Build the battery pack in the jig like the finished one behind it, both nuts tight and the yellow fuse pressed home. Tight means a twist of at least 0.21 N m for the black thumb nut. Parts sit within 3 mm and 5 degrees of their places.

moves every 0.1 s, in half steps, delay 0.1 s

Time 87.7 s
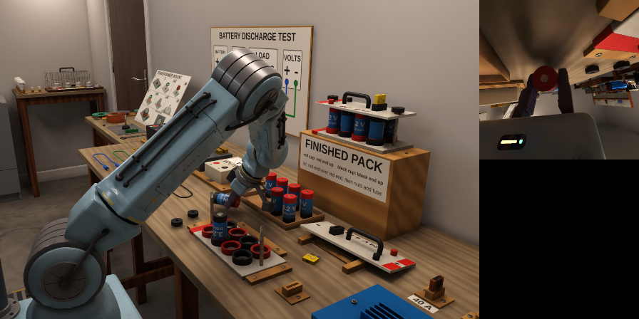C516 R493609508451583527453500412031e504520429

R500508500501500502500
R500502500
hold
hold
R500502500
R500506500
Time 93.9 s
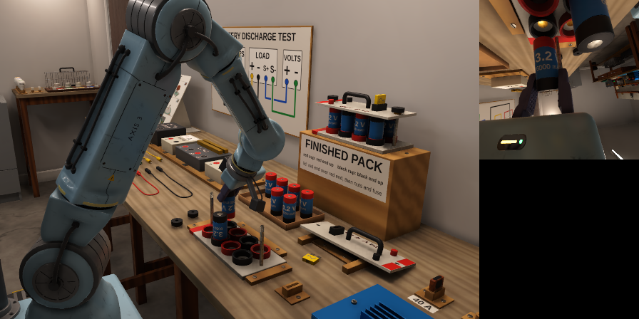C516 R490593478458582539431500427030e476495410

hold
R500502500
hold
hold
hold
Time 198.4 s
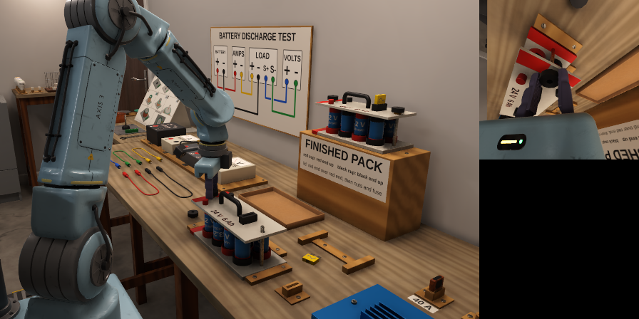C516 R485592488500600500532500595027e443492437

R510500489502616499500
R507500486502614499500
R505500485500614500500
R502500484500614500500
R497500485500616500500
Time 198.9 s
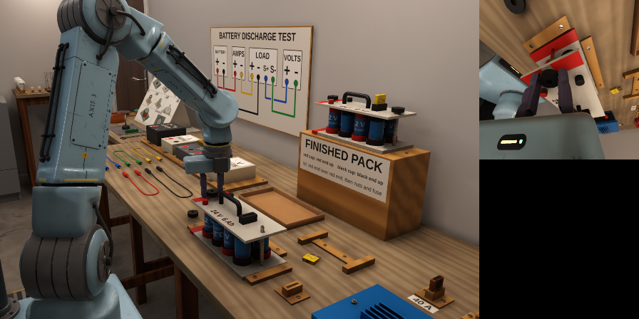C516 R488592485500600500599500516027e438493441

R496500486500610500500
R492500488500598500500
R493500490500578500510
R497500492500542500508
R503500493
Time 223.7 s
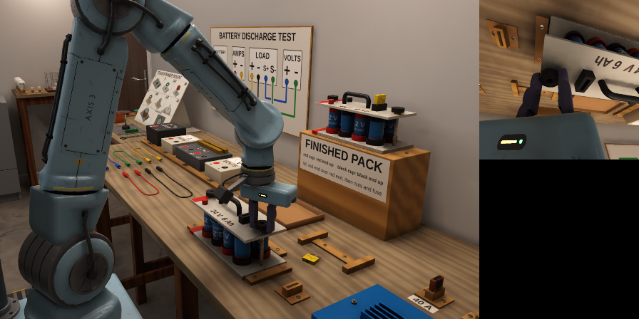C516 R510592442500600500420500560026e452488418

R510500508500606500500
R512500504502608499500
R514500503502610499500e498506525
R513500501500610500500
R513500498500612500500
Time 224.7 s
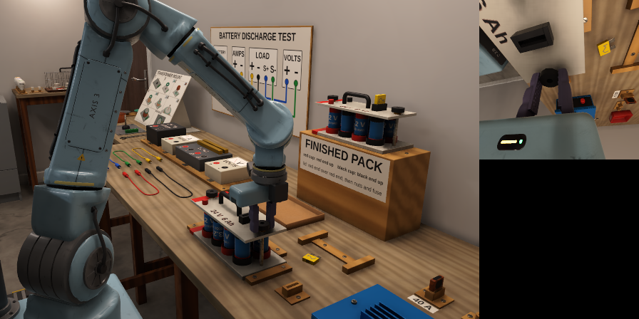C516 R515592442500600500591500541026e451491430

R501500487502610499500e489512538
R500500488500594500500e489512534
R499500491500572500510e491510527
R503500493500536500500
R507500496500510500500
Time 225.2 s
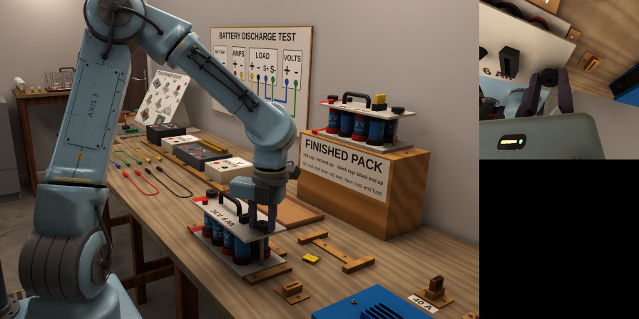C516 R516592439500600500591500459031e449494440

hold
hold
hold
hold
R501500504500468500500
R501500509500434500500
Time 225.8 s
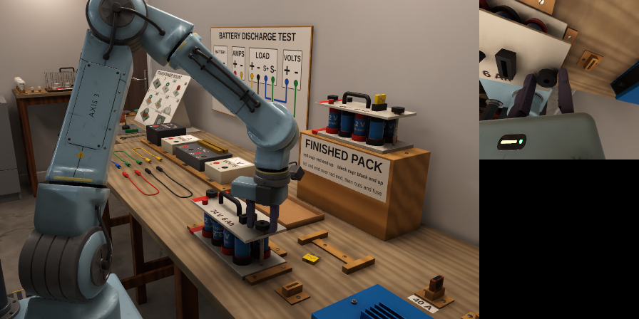C516 R516592438500600500592500460036e449494441

R502500513500410500500
R501500516500396500500
R497500517500388500500
R493500514500388500500
R490500514500386500500
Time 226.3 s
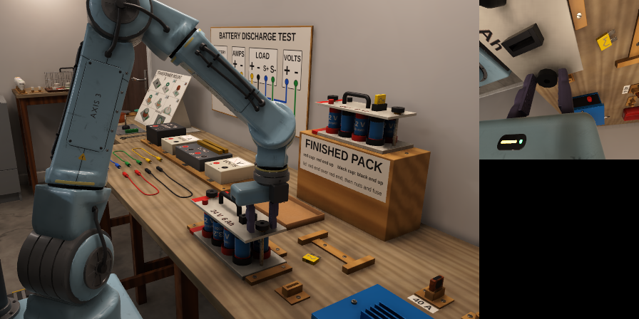C516 R516592442500600500587500549036e452491432

R488500510500388500500
R484500508500386500500
R483500504500386500500
R484500501500386500500
R484500498500388500500
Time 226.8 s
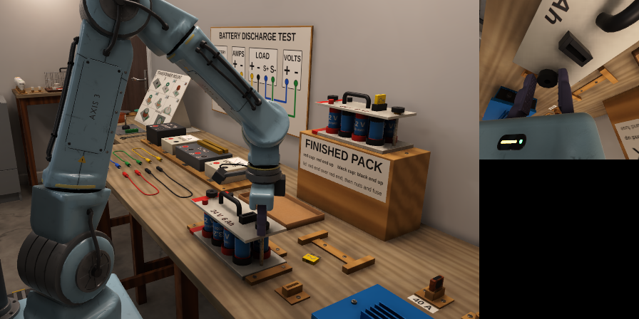C516 R512592444500600500499500600036e453489424

R485500495500388500500
R486500493499390498500
R488500489502394499500
R491500487500396500500
R495500484500398500500
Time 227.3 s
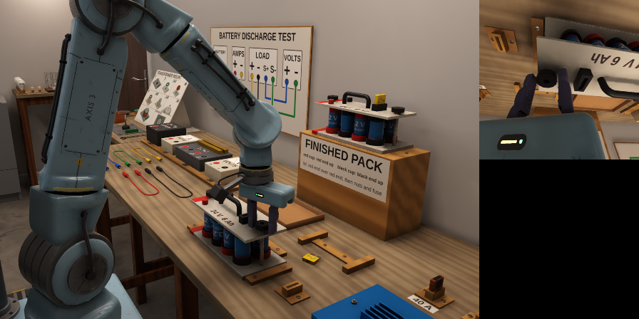C516 R509592442500600501414500551036e452488418

R496500486500402500500
R500498486500402500500
R503500486500404500500
R504500488500404500500
R507500488500406500500
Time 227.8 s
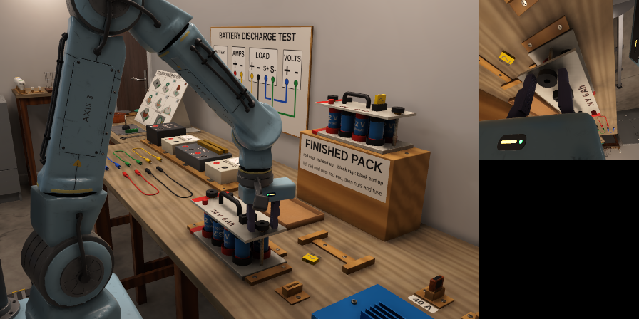C516 R508592439500600500407500462036e452487414

R510500489500406500497
R511500491500410500500e504502502
R511500495502418499487
R508500502502442499500
R504500502500474500500
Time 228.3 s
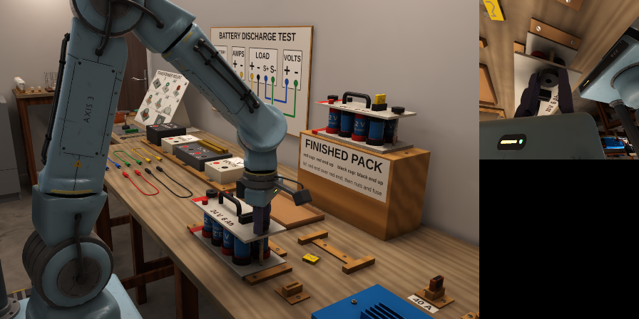C516 R511592437500600501464501407027e453488413

R499500503500514500492
R496500505500550500500
R493500507500576500500
R494500509500592500504
R493500512500598500500
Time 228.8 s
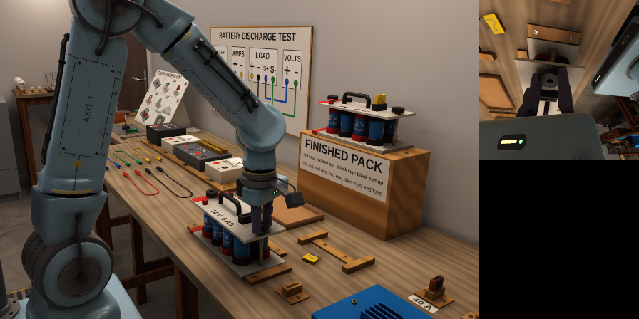C516 R510592437501600500433501425026e453488414

R496500512500600500500
R496500512500600500500
R499500513500600500500
R500500514501602502500
R504500514501602502500
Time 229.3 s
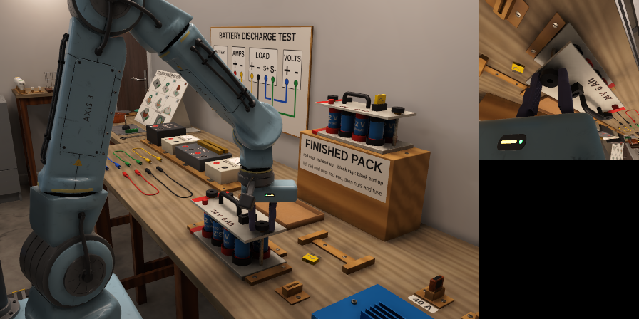C516 R509592440501600500400501508026e452488415

R506500513500602500500
R508500512500606500500e499504524
R509500511503608501500
R511500510502610499500
R513500506500610500500
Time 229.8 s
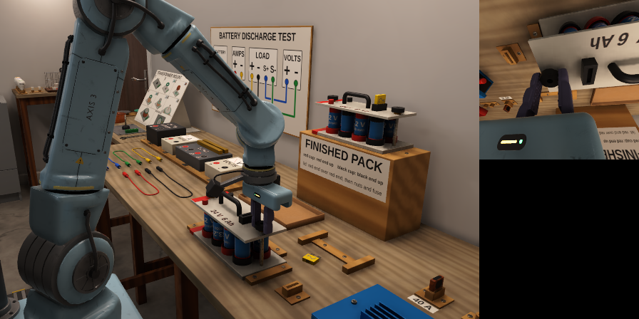C516 R511592443501600500450500587026e452488420

R514500503503612501500
R514500500502614499500
R513500498500614500500
R513500494502614499500e496508531
R512500492502612499500
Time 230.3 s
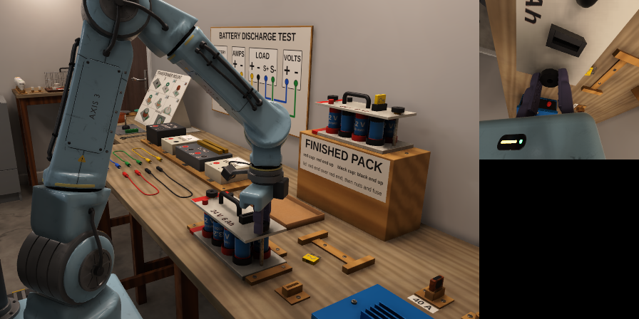C516 R514592443500600500551500586026e452490426

R510500489500614500500
R507500488502614499500
R504500488502612499500
R501500487500606500500
R500500488500592500500
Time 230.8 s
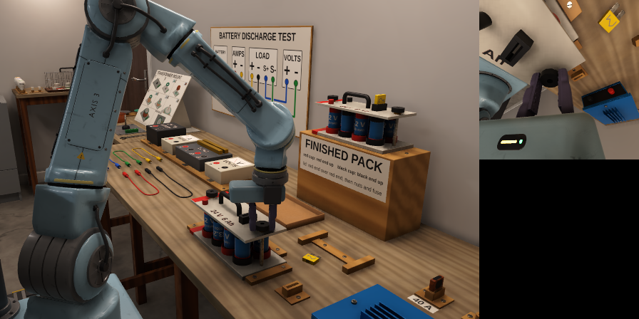C516 R516592440500600500600500497026e450492435

R499500491502568499510
R503500493500534500500
R507500496500510500500
hold
hold
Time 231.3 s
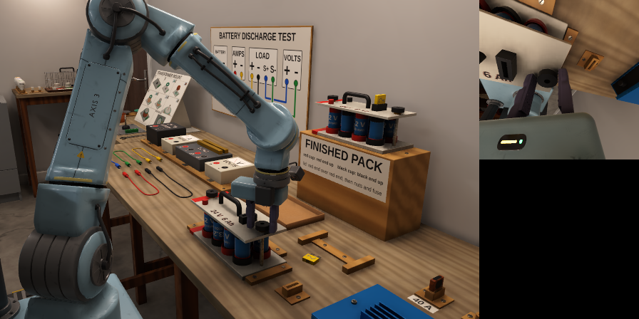C516 R517592438500600500590500457036e449494440

hold
hold
R502500503500468500500
R503500508500436500500
R502500511500412500500
R498500516499400498500
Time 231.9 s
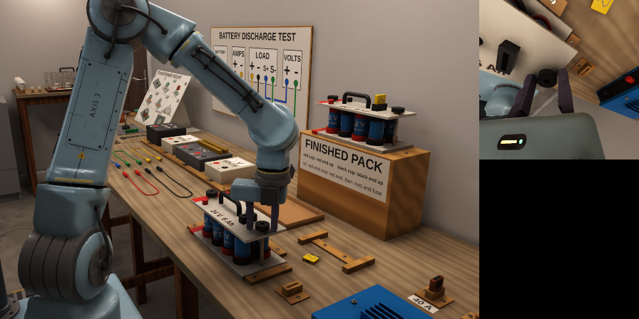C516 R517592440500600500599500487036e450493437

R497500517500392500500
R494500516500390500500
R492500513500390500500
R488500510500392500500
R487500509500390500500
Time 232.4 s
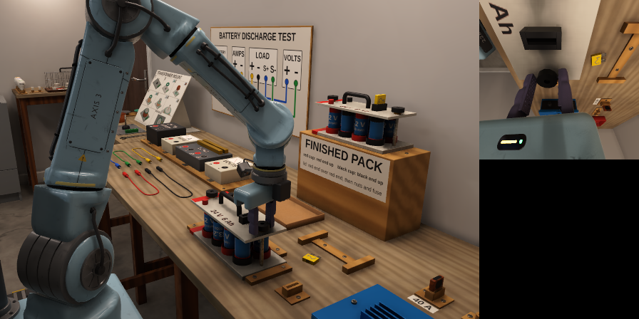C516 R515592443500600500563499578036e453491429

R484500505499392498500
R484500501499392498500
R483500499500390500500
R485500495500390500500
R486500493500390500500
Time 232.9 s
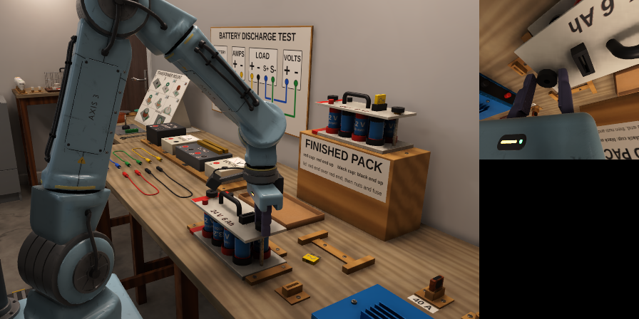C516 R511592444501600501466500594036e452489422

R487500492500394500500
R490500488500394500500
R493500486499398498500
R496500486499400498500
R498500487500402500500
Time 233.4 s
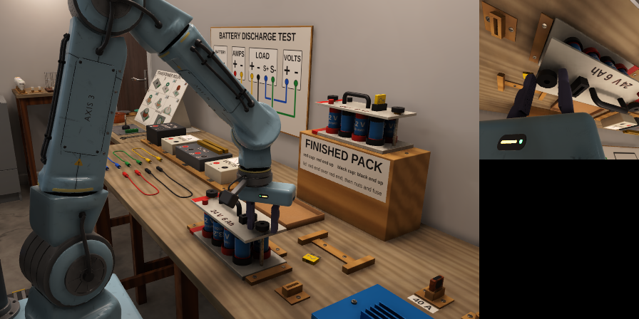C516 R508592441501600500403501523036e452488416

R500500486500404500500
R503500486500404500500
R506500487500406500500
R510500489500406500497e503502501
R510500493500416500500
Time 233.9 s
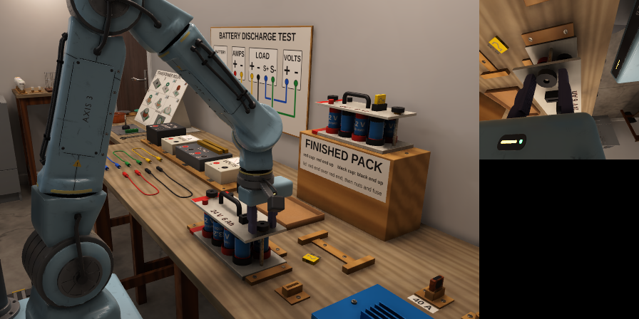C516 R509592437500600501422501438036e452487413

R508500497500430500487
R509500499500460500500
R504500502500494500500
R499500506500534500500
R495500508500566500500
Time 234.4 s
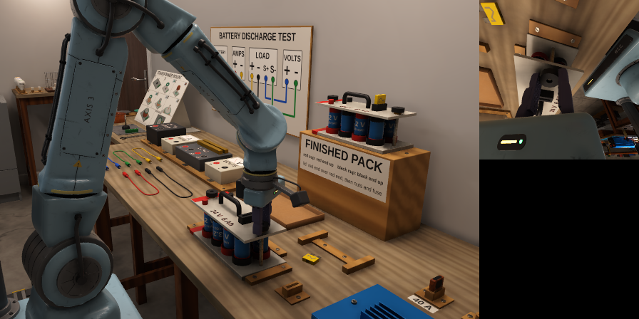C516 R511592437500600501449501414027e453488414

R494500509500586500500
R495500510500596500490
R496500512500600500500
R499500513500602500500
R502500513500602500500
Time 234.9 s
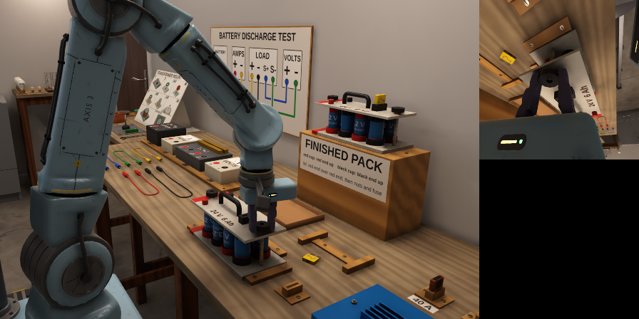C516 R509592439501600500402501479027e452488415

R503500512500600500500
R504500514500600500500
R506500513500604500500
R509500511500606500500e499504524
R511500510501608502500e500504526
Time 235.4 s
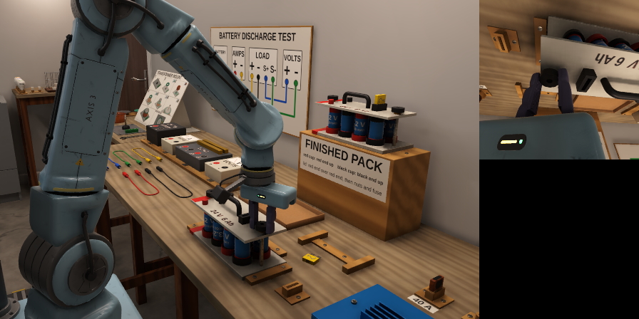C516 R510592442501600500425500566026e452488418

R513500508502610499500e502504525
R513500506502612499500e501504523
R514500503502614499500
R514500500503616501500
R513500498503618501500
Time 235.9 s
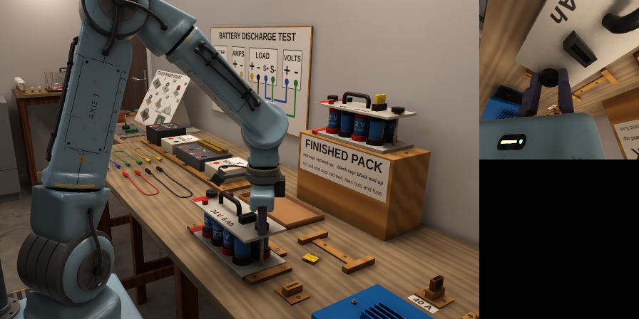C516 R513592443500600500518500598026e452489424

R513500494502616499500
R510500493502614499500
R508500490502616499500e491510534
R505500490502616499500e489512538
R502500489500612500500
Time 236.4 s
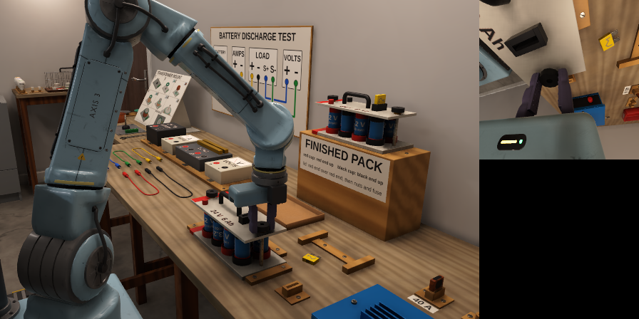C516 R516592441500600500595500530026e451491432

R500500488500610500500
R499500491500600500500
R497500492500582500510
R501500494500550500509
R504500495
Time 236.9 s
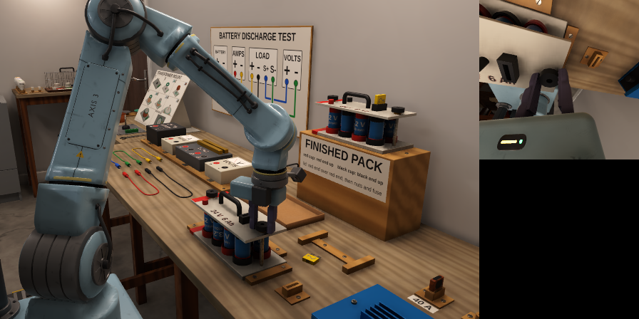C516 R516592438500600500583500445031e448495442

R504500495
hold
hold
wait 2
R502500503500470500500
R504500509500438500500
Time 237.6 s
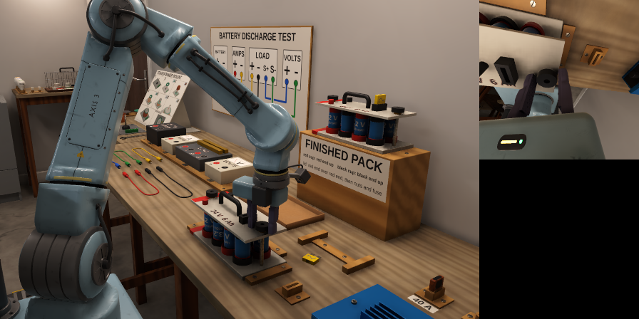C516 R516592438500600500582500443036e449496443

R505500511500414500500
R503500515500398500500
R500500514500392500500
R495500515500394500500
R494500516500394500500
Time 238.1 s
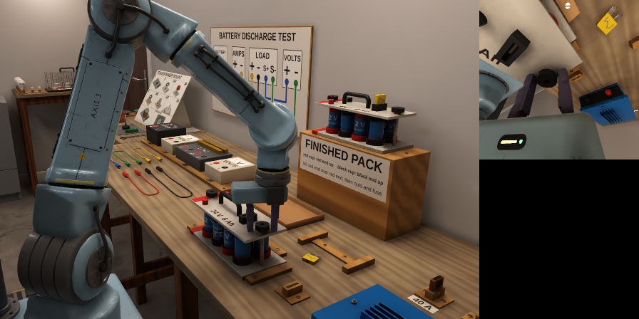C516 R517592441500600500598500520036e452492434

R490500514500392500500
R488500510500392500500
R487500509500394500500
R486500504499392498500
R484500501500392500500
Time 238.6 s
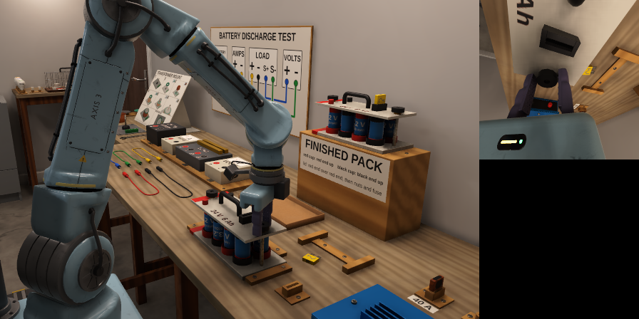C516 R514592444500600500536500593036e453490426

R484498498500394500500
R486500497500392500500
R484500494500392500500
R486500490500392500500
R490500488500396500500
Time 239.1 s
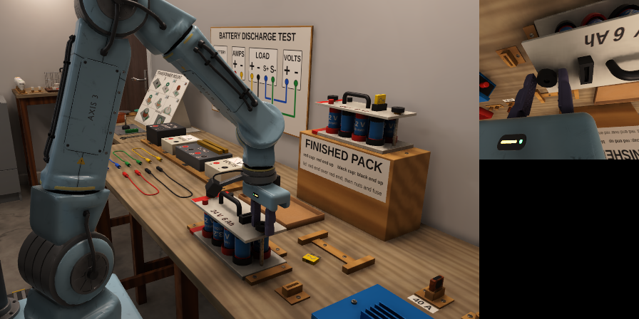C516 R510592444500600500439500579036e452488419

R493500486500396500500
R496500486500400500500
R498500487500400500500
R502500484500402500500
R505500485502402499500
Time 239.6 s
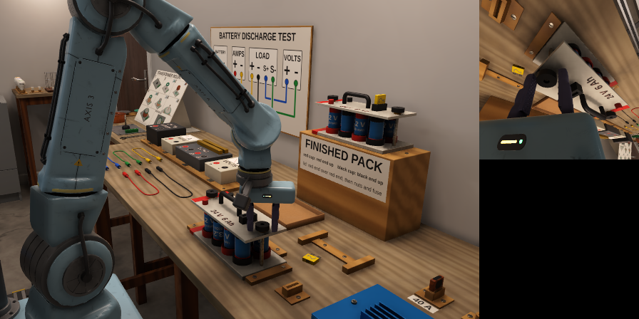C516 R508592440500600500400500495036e452487415

R506500487502404499500
R508500490500406500500
R509500492500408500497
R511500495500418500500e505502504
R511500498500434500487
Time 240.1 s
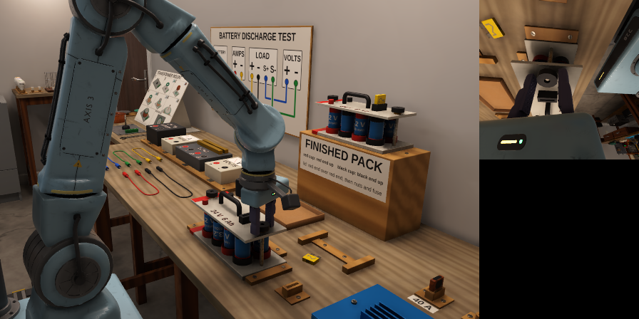C516 R510592437500600501442501419035e453487413

R507500503500462500500
R501500502500498500500
R498500504500536500492
R493500504500564500500
R493500507500582500500
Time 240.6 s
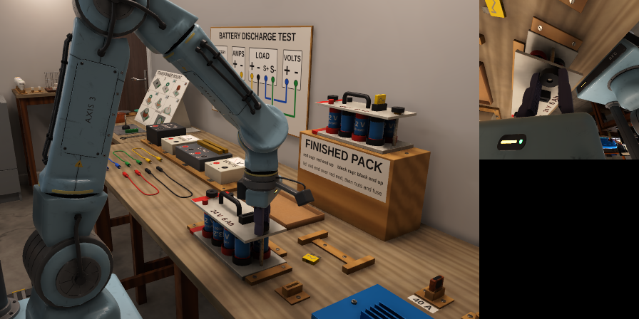C516 R511592437500600500458500409026e454488414

R494500509500594500504
R495500510500596500500
R496500512500598500500
R498500511500598500500
R499500513500598500500
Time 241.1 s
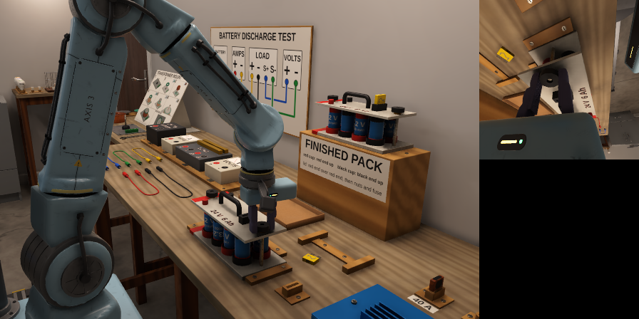C516 R509592439500600500404500471026e452488415

R502500513500596500500
R503500512500600500500
R506500513500602500500
R508500512500606500500e499504524
R511500510500606500500e500504526
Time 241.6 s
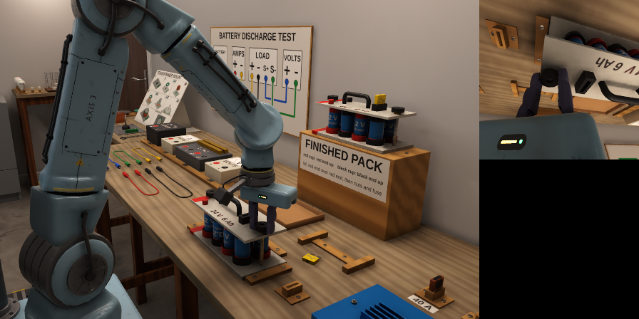C516 R510592442501600500420500560026e452488418

R512500507500606500500e501504523
R512500504500608500500e501506523
R512500504502608499500
R513500501502606499500
R512500497503606501500
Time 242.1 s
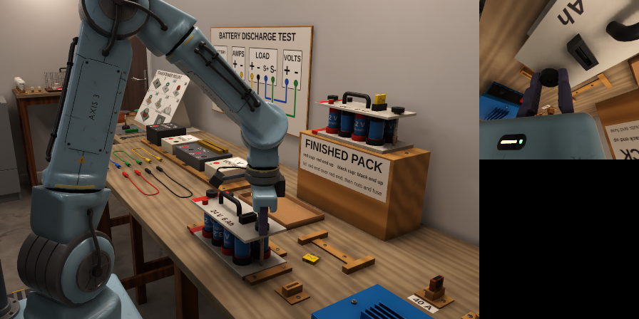C516 R513592443501600500508500600026e452490424

R511500495503608501500
R510500493503608501500
R507500493502606499500e495508532
R506500491502606499500e491510534
R503500491502608499500e490510533
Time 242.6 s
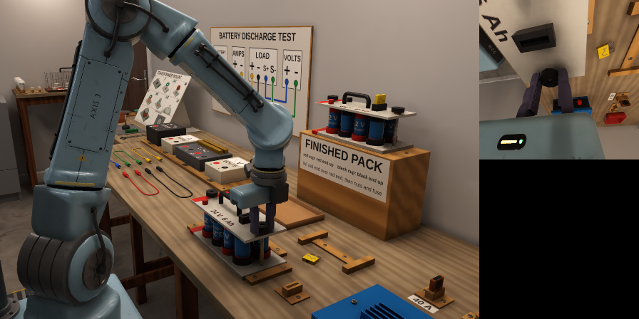C516 R515592442500600500588500548026e452491431

R501500490502606499500e489512534
R498500489502608499500
R495500489502608499500
R495500492502600499500
R495500492502584499500
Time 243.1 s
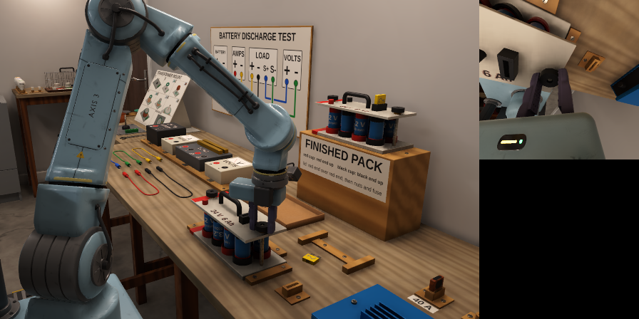C516 R515593439500600500587500451026e448495442

R497500492500558500510
R502500492500528500500
hold
hold
R500500500
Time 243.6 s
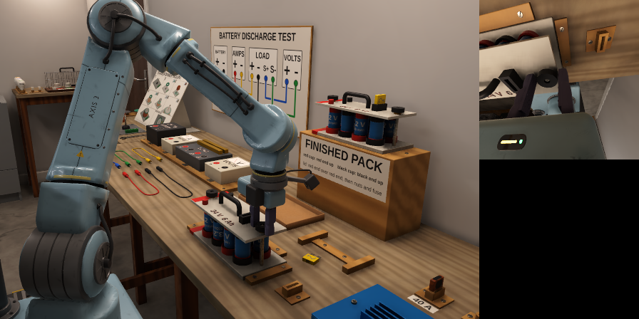C516 R515593437500600500557500418036e447498449

hold
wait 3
R504500502500468500500
R507500507499436498500
R509500511499412498500
R507500514500396500500
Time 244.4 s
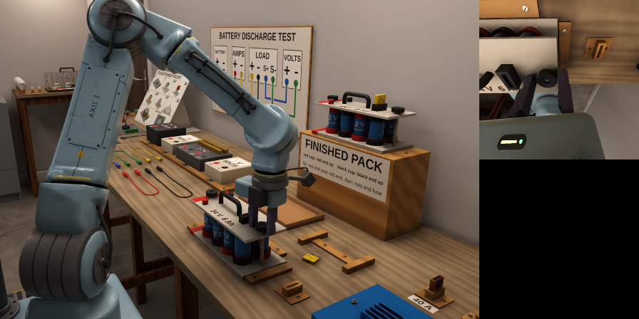C516 R516593437501600500574500433036e448496445

R507500514500392500500
R503498515500390500500
R498500518500390500500
R495500515500390500500
R493500514500388500500
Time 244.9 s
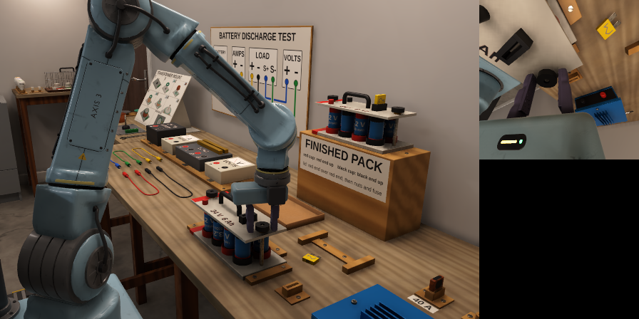C516 R517593442501600501596499527036e452492433

R489500512500388500500
R485500510499388498500
R486500507499390498500
R483500504498390501500
R484500501498392501500
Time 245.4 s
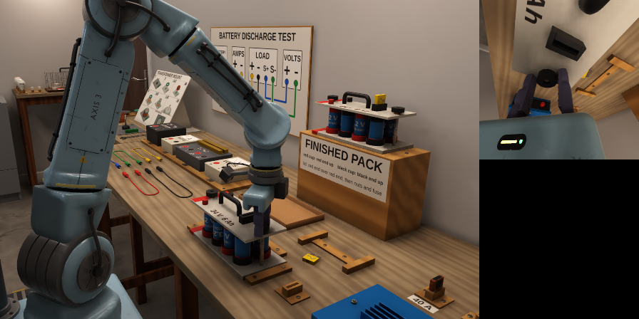C516 R514593445501600501524499597036e453490425

R483500497500390500500
R486500493500390500500
R486500490500392500500
R488500489500392500500
R491500487500396500500
